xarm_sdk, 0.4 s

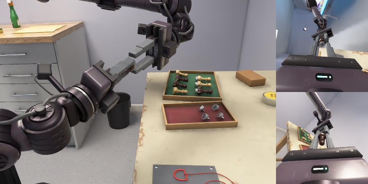R 444 286 192, -17 97 19, 62 -4 78, 26. L 442 319 197, 14 -98 -16, -19 13 -97, 31. Camera 803 -10 350, -67 61 -43, 69 72 -5
right.set_servo_cartesian([444.2, 285.6, 192.1, 76.4, -36.2, -161.9])
right.set_gripper_position(198)
left.set_servo_cartesian([442.5, 318.8, 197.2, -99.4, -9.6, -170.3])
left.set_gripper_position(239)

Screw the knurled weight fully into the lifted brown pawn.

right.set_servo_cartesian([444.8, 286.0, 192.1, 77.5, -29.7, -163.7])
right.set_gripper_position(0)
left.set_servo_cartesian([441.9, 318.1, 197.6, -99.7, -16.2, -169.5])
left.set_gripper_position(83)
